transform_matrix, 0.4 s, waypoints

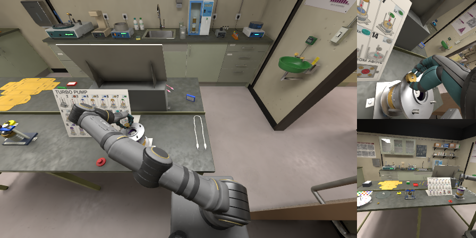R 389 427 198, 3 -4 -100, 75 -66 5, 19, tips 7 24 104, 20 57 105, 5 55 105. Base. Head 0 50. Camera 16 159 688, 64 0 -77, 0 -100 0
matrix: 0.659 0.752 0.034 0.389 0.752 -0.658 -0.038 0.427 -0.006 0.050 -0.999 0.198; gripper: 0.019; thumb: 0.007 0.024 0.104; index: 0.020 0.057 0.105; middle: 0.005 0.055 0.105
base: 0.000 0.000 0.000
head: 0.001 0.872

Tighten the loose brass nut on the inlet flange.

matrix: 0.674 0.738 0.037 0.390 0.739 -0.673 -0.036 0.427 -0.002 0.051 -0.999 0.197; thumb: 0.008 0.024 0.104; index: 0.019 0.058 0.105; middle: 0.005 0.056 0.104
